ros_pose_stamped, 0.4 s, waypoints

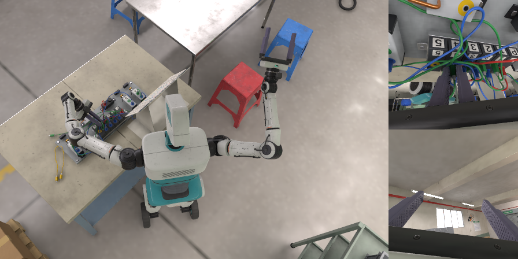R 382 -535 862, 74 -25 62, -13 -96 -23, 128. L 431 397 94, -34 -58 -74, 86 -51 0, 14. Base. Camera -562 187 1995, 41 -18 -90, -19 -98 10
right_pose: {position: {x: 0.3823, y: -0.5347, z: 0.8616}, orientation: {x: 0.411, y: -0.135, z: 0.901, w: 0.011}}
right_gripper: {position: 0.1280}
left_pose: {position: {x: 0.4315, y: 0.3972, z: 0.0939}, orientation: {x: 0.810, y: 0.465, z: -0.310, w: 0.178}}
left_gripper: {position: 0.0142}
base: {forward: 0.0000, left: 0.0000, turn_left: 0.000}

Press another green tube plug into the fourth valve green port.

right_pose: {position: {x: 0.3823, y: -0.5346, z: 0.8616}, orientation: {x: 0.411, y: -0.135, z: 0.901, w: 0.012}}
left_pose: {position: {x: 0.4332, y: 0.3989, z: 0.0942}, orientation: {x: 0.811, y: 0.465, z: -0.309, w: 0.175}}
left_gripper: {position: 0.0000}
base: {forward: -0.0002, left: 0.0000, turn_left: 0.000}
